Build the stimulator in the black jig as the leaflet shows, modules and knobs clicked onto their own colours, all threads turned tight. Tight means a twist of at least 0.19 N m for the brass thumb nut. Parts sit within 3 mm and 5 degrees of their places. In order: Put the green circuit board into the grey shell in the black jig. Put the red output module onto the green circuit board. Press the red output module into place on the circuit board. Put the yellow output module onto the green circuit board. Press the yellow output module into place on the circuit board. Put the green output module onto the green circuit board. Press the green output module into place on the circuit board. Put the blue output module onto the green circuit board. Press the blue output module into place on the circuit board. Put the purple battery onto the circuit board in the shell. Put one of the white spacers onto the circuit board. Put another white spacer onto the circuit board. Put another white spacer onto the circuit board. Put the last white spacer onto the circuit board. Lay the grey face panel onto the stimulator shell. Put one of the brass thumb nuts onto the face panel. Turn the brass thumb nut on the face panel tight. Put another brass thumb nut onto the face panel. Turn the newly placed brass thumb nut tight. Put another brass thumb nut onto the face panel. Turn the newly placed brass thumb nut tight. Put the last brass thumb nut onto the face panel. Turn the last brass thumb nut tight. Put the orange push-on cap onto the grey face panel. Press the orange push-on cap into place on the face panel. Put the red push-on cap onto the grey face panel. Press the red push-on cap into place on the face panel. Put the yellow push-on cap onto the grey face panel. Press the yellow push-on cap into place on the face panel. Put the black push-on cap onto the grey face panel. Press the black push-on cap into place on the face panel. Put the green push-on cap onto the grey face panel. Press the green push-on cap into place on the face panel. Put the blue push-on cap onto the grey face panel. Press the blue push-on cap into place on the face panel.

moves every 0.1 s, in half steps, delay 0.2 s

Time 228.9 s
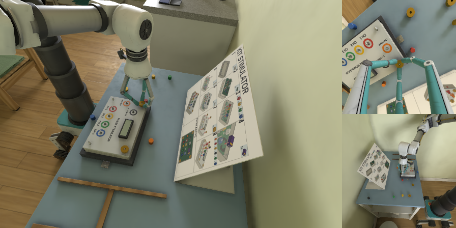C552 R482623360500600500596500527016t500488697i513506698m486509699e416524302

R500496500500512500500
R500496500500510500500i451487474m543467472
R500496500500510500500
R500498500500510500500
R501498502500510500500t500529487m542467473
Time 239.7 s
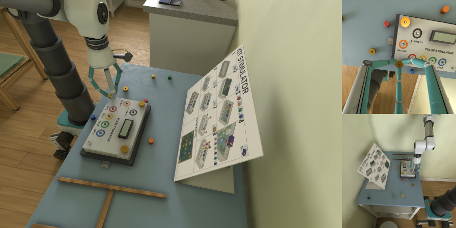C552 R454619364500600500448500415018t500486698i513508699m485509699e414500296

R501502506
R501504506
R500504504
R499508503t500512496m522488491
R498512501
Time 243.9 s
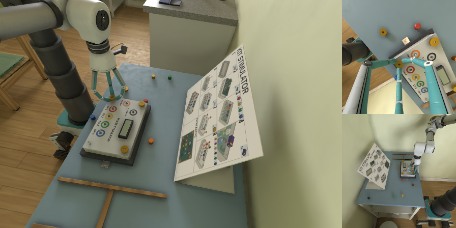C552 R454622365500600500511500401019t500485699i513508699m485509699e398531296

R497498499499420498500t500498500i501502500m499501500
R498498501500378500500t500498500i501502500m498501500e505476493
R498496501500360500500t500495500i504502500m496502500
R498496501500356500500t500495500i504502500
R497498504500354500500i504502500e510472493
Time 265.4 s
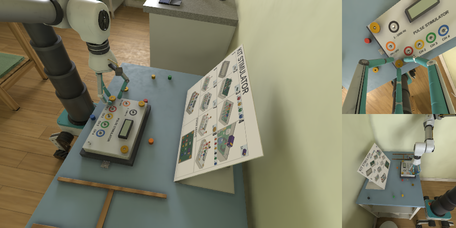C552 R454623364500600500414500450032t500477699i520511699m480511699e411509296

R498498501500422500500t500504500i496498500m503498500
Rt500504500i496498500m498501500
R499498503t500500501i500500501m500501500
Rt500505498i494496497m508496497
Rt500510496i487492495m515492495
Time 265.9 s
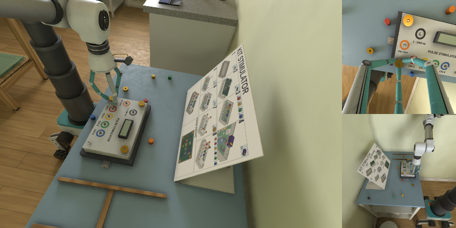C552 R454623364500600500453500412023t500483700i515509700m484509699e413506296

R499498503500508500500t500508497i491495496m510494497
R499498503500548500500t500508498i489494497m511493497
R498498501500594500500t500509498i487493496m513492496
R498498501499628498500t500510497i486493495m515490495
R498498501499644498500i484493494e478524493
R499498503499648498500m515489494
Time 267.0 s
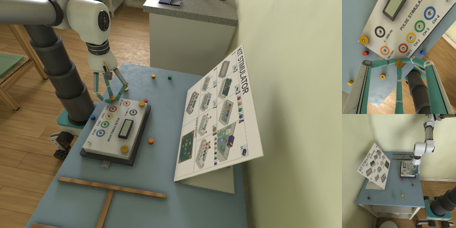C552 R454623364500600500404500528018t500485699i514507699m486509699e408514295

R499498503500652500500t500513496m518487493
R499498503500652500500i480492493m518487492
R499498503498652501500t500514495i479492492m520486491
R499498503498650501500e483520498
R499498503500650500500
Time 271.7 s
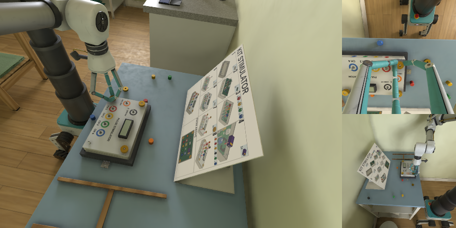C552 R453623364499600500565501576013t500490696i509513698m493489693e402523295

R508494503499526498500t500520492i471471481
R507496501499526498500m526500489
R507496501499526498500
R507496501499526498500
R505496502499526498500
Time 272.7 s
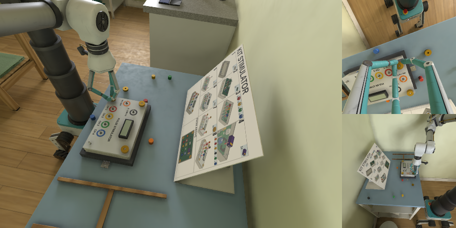C552 R452623365499600500588501548010t500491695i510507697m494487693e401525295

R512496496498526496500t500516494i477481487m520505493e496494497
R511496494498526496500t500514495i478482488m519506494
R511496494498526496500i479484489m518506495
R511496494499526498500
R511496494499526498500t500514495i478486489m518506495
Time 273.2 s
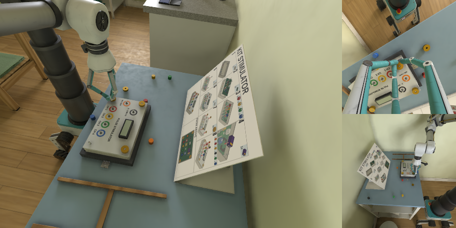C552 R452623365499600500595501531010t500491695i510504697m493487693e401525295

R511496494499526498500
R512496496499526498500
R512496496499526498500i477489489
R510496497499524498500
R510494497498524496500
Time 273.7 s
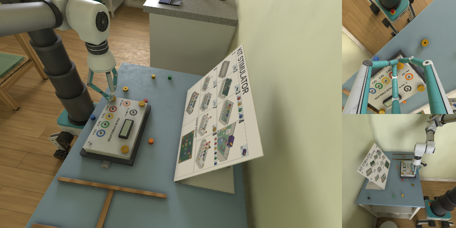C552 R452623365499600500599501513011t500491696i511502697m493488693e400526295

R510494497498526496500i476491490
R512496496498526496500
R511496494499524498500t500513495i476493490
R511496494499518498500t500512496m517505495
Rt500511496i478494491m517506495
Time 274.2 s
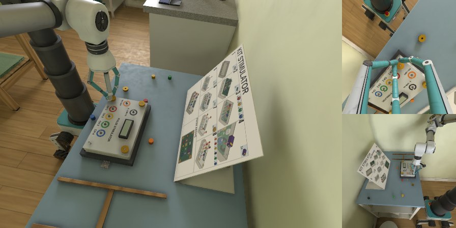C552 R452623365499600500600501496009t500491696i511501697m493489693e400527295

Rt500514496i477493491m519505495
Rt500511497i481495493m517506497
Rt500510498i483497495m514507498
Rt500506498i487499496m511509499
R500500500500500500500t500505499i489501497m508511500
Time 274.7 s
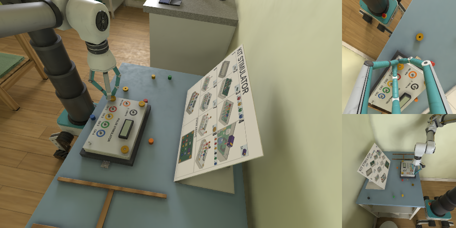C552 R452623366499600501599501490007t500492697i509501697m492489694e400527295

hold
Rt500504499m509510500
Rt500505499i488497497m511508500
Rm511507499
R499498503500500500500i487497496
Rt500506499m512507499
hold
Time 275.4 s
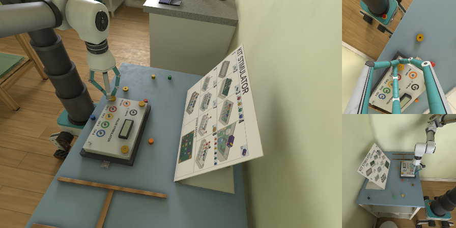C552 R452623366498600501599502490004t500495697i508503698m492491695e400527295

Rt500505498i487495495
Rt500505498i487494495m513505498
R499498503
hold
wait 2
Rm513505497
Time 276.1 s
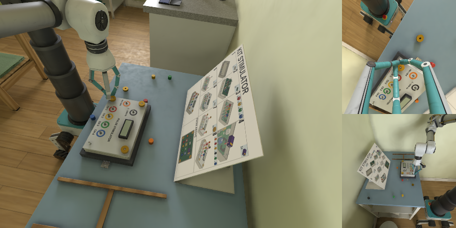C552 R451623367498600501599502490002t500497697i506505698m492492696e400528295

Rt500501499i494497498m505503499
Rt500499500i500499500m498501500
Rt500498500i501500500m497502500
Rt500497500i501501500
Rt500489501i507504500m493510502
Rt500483502i513508501m486515504
Rt500482502i515508500m482519504
Ri509505501m481521505
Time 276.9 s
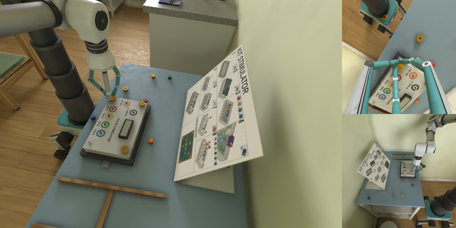C552 R451623367498600501599502490017t500485698i513508699m487494695e400528295

Rt500495501i503501500m486520503
Rm500512501
Rm505506500
Rm508501500
Rm507497500
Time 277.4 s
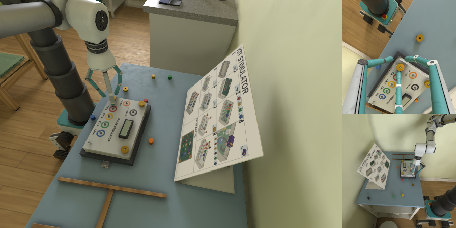C552 R452623367498600501599502490044t500474699i522513699m472520700e400528295

Rm505496500
Rm504496500
Rm504495499
R498496501m504495499
R506482494496500497500m504494499
R512468489m505494499
R513468491
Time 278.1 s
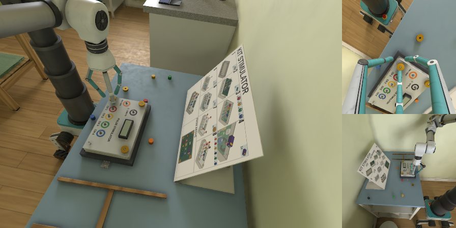C552 R452623366499600501599501490039t500474699i522513699m477514700e400527295

R508480494m500499500
Rm498501500
Rm497502500
hold
hold
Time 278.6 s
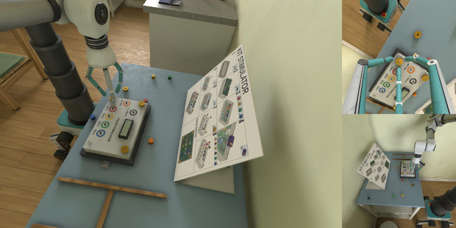C552 R454619365500600500599500490037t500474699i522513699m479512699e400526295

R499500503500472500500t500502499i497498499m503498499
R499500503502444499500t500508498i491495497m510494497
R499500503502414499500t500503499i497498499m503498499
R499500503502398499500t500507499i491495498m509495498
R499500503500390500500t500496501i505503502m494504502e503480494
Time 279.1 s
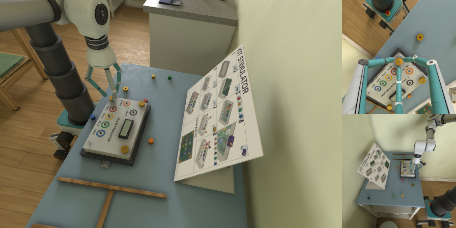C552 R454619365500600500599500515025t500480698i516509697m485509697e400525295

R499500503500388500500t500496502
R499500503500386500500
R499502503500392500500
R498510501499416498500
R498520501499446498500t500504499i498499500m502499500
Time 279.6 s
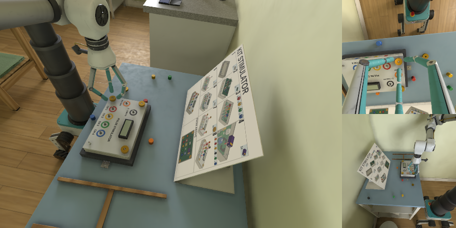C552 R454620365500600501559500581035t500476700i520512699m479512699e401522294

R498520501500472500500t500506499i493496500m507496500
R499514503t500506500i496498500m508495500
Rt500504500i496498500m504498500
Rt500504500i497498500m503498500
Rt500504499i495497499m504497499
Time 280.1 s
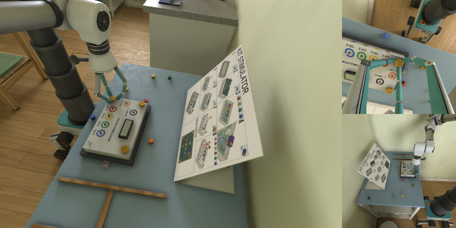C552 R454623364500600501538500593023t500481700i516509699m486508699e402523295

Rt500510497i488493496m512493496
Rt500515494i481489492m519489492
Rt500516494i480489491m519489491
R497498504t500523491i471484486m529483486
Ri471483486m529483485
R498496505t500524490i470483485m531482484
Ri470483485
Rt500528488i466481482m536480480
Rt500531487i462479479m541478477
Rt500534484i458477475m544475473
Rt500534485
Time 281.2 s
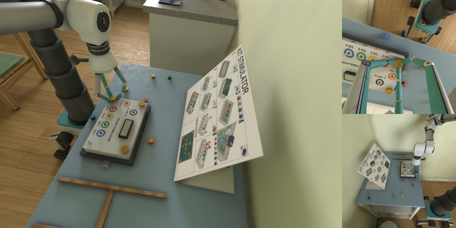C552 R454623365500600501538500592017t500485697i513507698m487507699e402523295

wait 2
R499496503499508498500
R499496503500516500500
R499496503500522500500e499494498
R499496503498524501500
R499496503498524501500t500533486i456479475
R499496503500524500500
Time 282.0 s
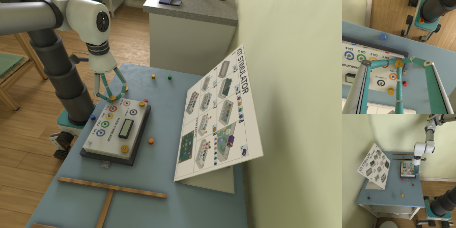C552 R454623365500600501546499589017t500485697i514506698m488508699e402523295

R499496503500524500500i455481475m542472473
R497496504500526500500
R497496504500526500500t500532486i453483475m541470474
R499496503500526500500i453484475m540469473
R499496503500524500500
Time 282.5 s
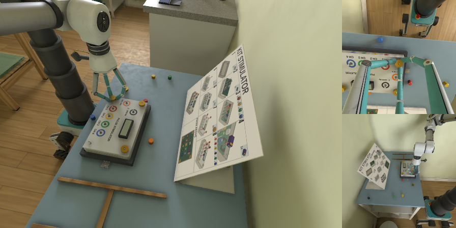C552 R454623365500600500561500579017t500486697i515504698m490510698e402524295

R499496503500524500500i452486475m539467473
R499496503500526500500i451487474m538465473
R499496503500526500500i450489474m537464473
R499496503497526499500
R499496503497524499500i450491475m537462472
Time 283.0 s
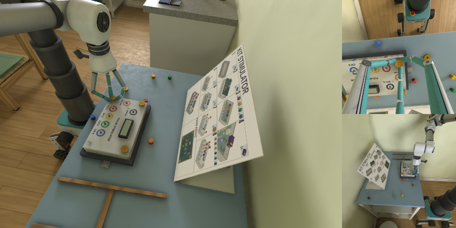C552 R454623365500600501574500567017t500486697i515502698m491512698e401524295

R500496504500520500500i449492475m536460472
R499496503500516500500i449494475m535459472
R499496503500512500500i448495475m533459473
R499498503500496500500t501531487i448497475m532458473
hold
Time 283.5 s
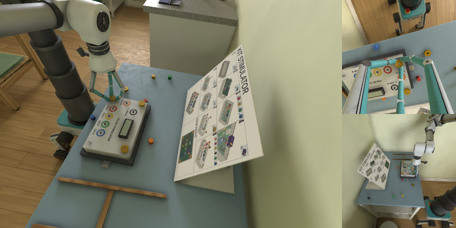C552 R454623365500600500583500556017t500486697i515501698m492513698e401525295

Rt501531487i448499476m532456473
Rt501531487i447499475m531455472
hold
Rt501516494i471499490m519477488
Rt500501500i500500501m501500500
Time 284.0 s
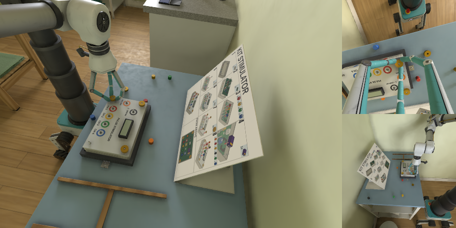C552 R454623365500600500581500559017t500486697i515502698m491512698e401525295

Rt500499500i501500500m499501500
Rt500499500i501501500
Rt500499499i500502499m498500500
Rt500498500i501502500m497500500
Rt500498500i501503500m497501500
Rt500498500
R496496502t500499500i501502500m498501500
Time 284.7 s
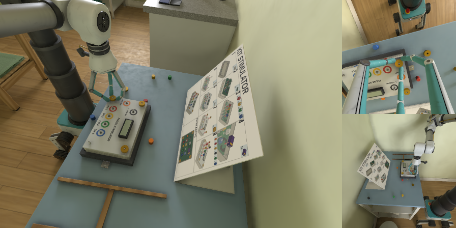C552 R454623365500600500581500559024t500482697i519503698m489514698e401525295

Rt500499501i501504501m495499501
Rt500498502i501505501m494498501
Rt500497502i501505501m495498501
Rm497499500
Ri500502500m498499500
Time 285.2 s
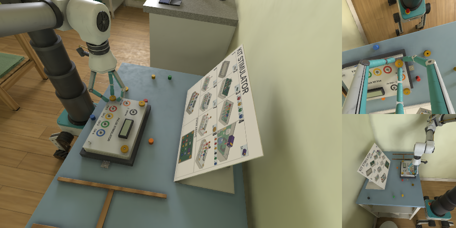C552 R454623365500600500581500558031t500478699i520509699m482513699e401525295

hold
Ri500501500
R499496503499498498500t500499500m499500500
R501482511497484499500i501501500
R503466523497466499500
R510462549498438501500
R517468570500416500500
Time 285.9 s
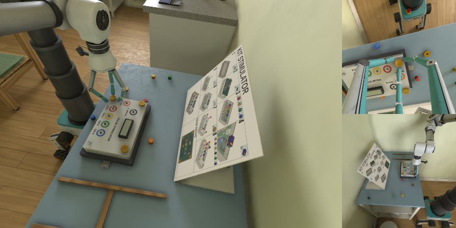C552 R454621366500600500576500564035t500476700i521512699m479512699e402525295

R520482585500400500500e573500536
R522492588500392500500
R521506586500390500500
R520520580500392500500
R515538567500402500500
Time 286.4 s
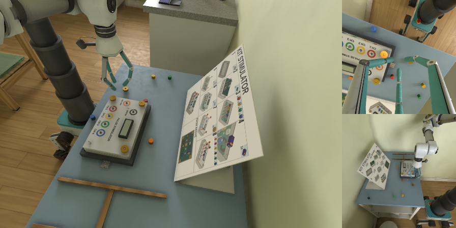C552 R458618381500600500519500598035t500476700i521512699m479512699e417525303

R510550549500414500500
R504552529502434499500
R501546515502452499500e511508512
R498530505502472499500
R499514503499486498500
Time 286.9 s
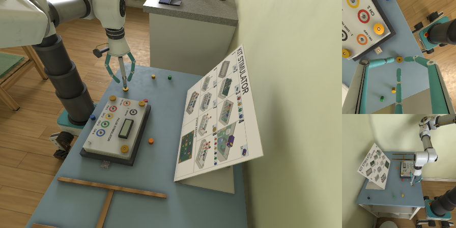C552 R461627391500600500462500593035t500476700i521512699m479512699e425529310

hold
hold
R498498501500500500500
hold
hold
R499500503500478500500
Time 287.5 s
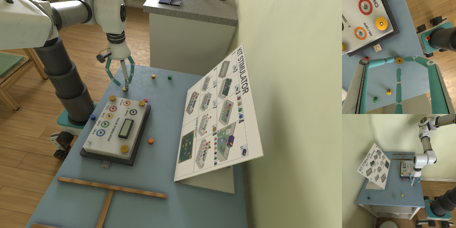C552 R461629391501600500456500590035t500476700i521512699m479512699e426529311

R499502503501456502500
R497504504499428503500
R497506504500414500500
R497510504500412500500
R496516502500422500500
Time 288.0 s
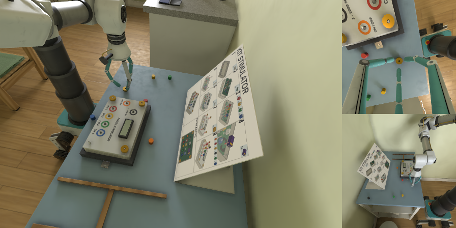C552 R461630391500600500434499575035t500476700i521512699m479512699e428526312

R499524503500446500500
R498528501t500503500i498499500m502499500
R499522503t500505500i496498500m504498500
Rt500505500i496498500
Rt500505500i496498500m504498500
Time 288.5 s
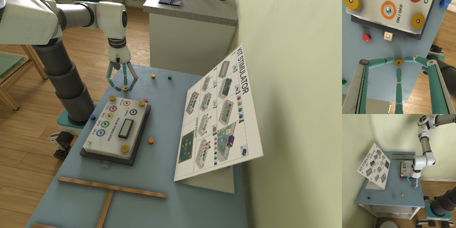C552 R461634391499600500409499541033t500478700i520511699m480511699e430526313

Rt500504500i496498500m504498500
Ri496498500m504498500
Rt500505498i495497498m505497498
Rt500511496i487493495m513492495
Rt500517494i480489492m520488492
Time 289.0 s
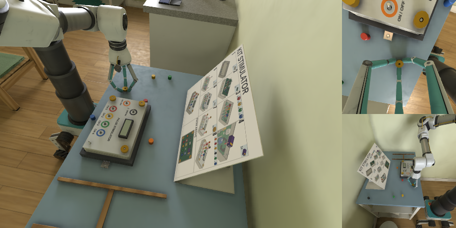C552 R460635391500600500409499541021t500484700i515509700m485509700e430527313

Rm520488492
Rt500514495i481489492m520488491
hold
Ri481490492
hold
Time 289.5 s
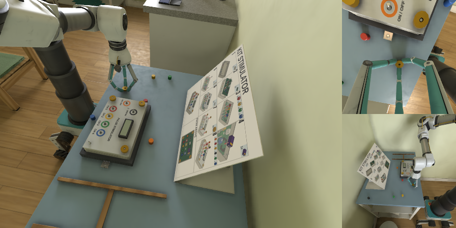C552 R460635391500600500409499541018t500486698i514507699m486509699e430527313

hold
R498472501499494498500e503476492
R497446495499488498500e498462483
R492416468500478500500e479436459
R483404434500468500500
R476416395500458500500
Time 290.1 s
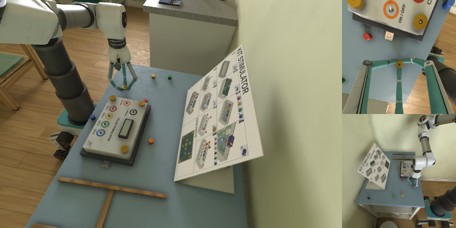C552 R460631390500600500407500537018t500486698i514508699m486509699e429522311

R470442366500452500500i480491492m520487491
R466468350498448501500
R465486344498444501500
R466494341498444501500
R464498342500444500500
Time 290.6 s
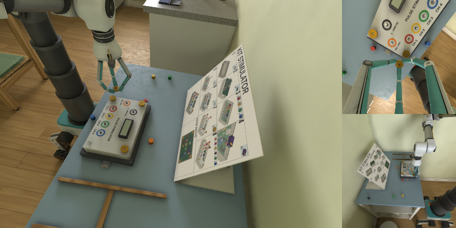C552 R456618366500600500400500507018t500486698i513508699m485509699e407508294

R466498341498446501500
R466498346498448501500
R468498358498456501500
R474500378498464501500
R478504407498476501500
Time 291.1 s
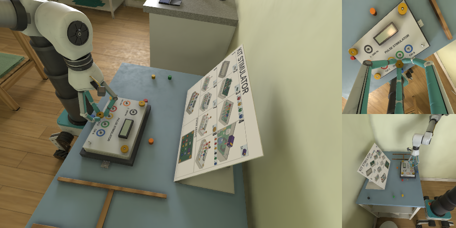C552 R449618333500600500405500469018t500487698i513508699m485509699e380503286

R484508436497484499500
R490506464
hold
R498498496500498500500
R498498501
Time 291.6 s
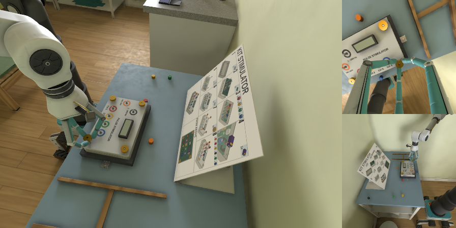C552 R446619316500600500410500456018t500487698i513508699m485509699e372502285

hold
hold
R500498504
R501500506i480492492m521488491
R503502505
R500504504
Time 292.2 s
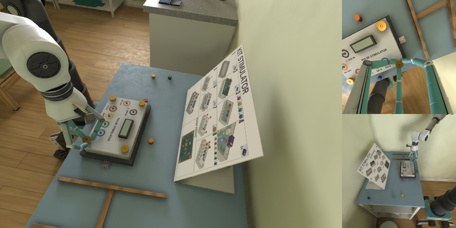C552 R446619316500600500411500455018t500487698i513508699m485509699e372502285

R499508503
R496510502t500512496i481491492
R496508502
R499504503
R499500503
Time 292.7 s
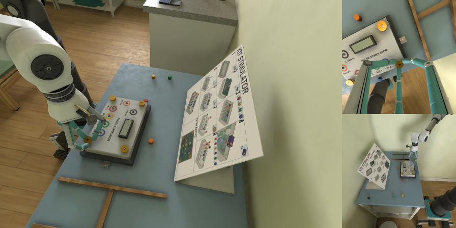C552 R446621316500600500411500455018t500487698i513509698m485509699e373502285

hold
hold
R499500503
R499502503502508499500
R498502501502548499500t499512496m522489491e502494499
R498500501500596500500
